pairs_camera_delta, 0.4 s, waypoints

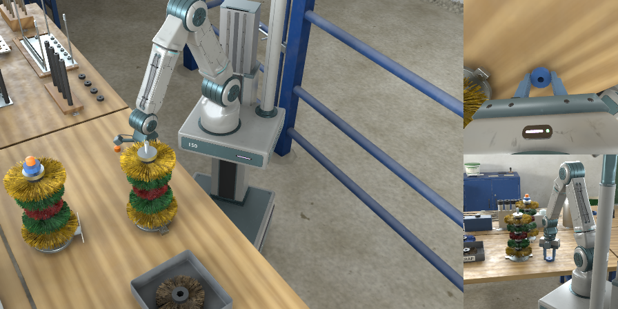R -280 65 1634, -4 76 65, -9 -65 75, 40. Base. Camera 1944, 5 -76 -65

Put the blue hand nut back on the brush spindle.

position x=+3 y=-46 z=-43 rotation rx=+0.1 ry=-1.5 rz=-1.3 grip=-40 | base forward=+0 left=+0 turn_left=+0.0
